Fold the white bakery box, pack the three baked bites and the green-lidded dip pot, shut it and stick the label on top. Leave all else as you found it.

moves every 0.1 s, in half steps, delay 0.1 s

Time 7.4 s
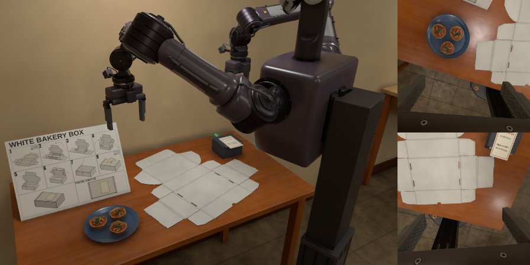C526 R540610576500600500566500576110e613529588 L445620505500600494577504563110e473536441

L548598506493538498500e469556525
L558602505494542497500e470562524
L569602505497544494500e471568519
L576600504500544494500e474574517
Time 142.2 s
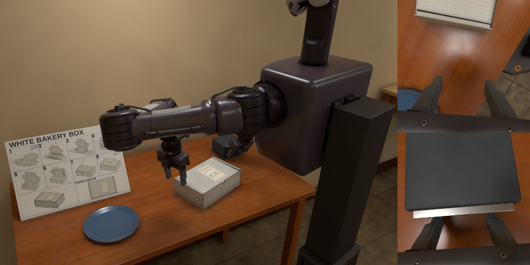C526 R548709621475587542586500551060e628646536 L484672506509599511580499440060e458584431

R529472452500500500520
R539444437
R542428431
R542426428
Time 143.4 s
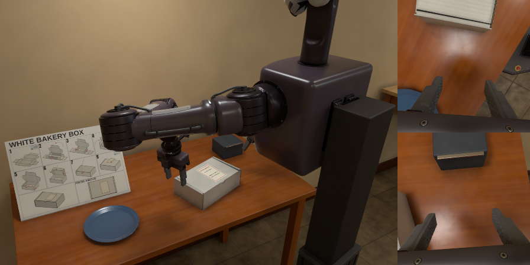C526 R564683594475587543586500551080e645645511 L484672506509599511580499440060e458584431

hold
hold
R503500497
hold
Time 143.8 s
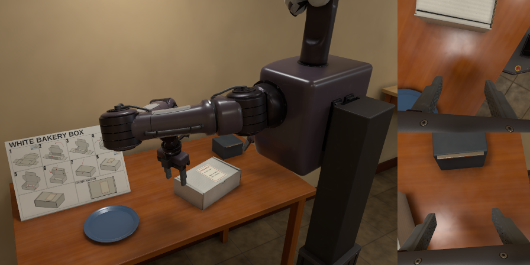C526 R565683593475587543586500551080e645645511 L484672506509599511580499440060e458583430

hold
hold
hold
hold
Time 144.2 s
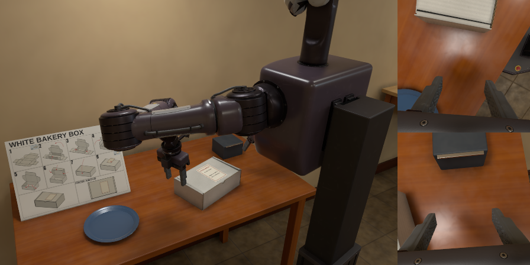C526 R565683593475587543586500551080e646645511 L484672506509599511580499440060e458583430

hold
hold
hold
hold
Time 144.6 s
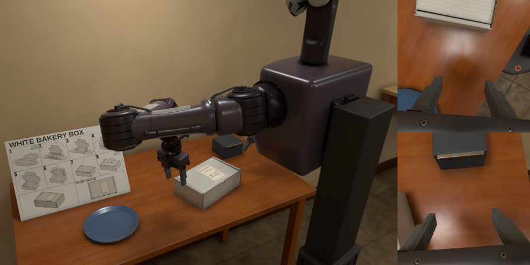C526 R565683593475587543586500551080e646645511 L484672506509599511580499440060e458583431

done
